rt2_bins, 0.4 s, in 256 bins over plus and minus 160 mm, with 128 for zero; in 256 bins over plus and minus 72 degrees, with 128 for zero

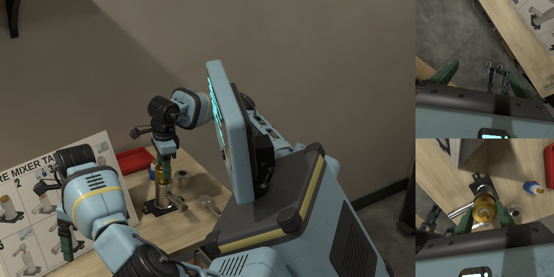R 492 -201 137, 0 0 -100, 63 -78 0, 49. L 484 286 258, 0 0 -100, 0 -100 0, 110. Base. Camera -88 1168 1157, 26 -81 -52, -94 -33 4

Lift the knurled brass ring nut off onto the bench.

0 127 132 177 128 128 125 163 128 128 128 128 128 128 0 128 128 128
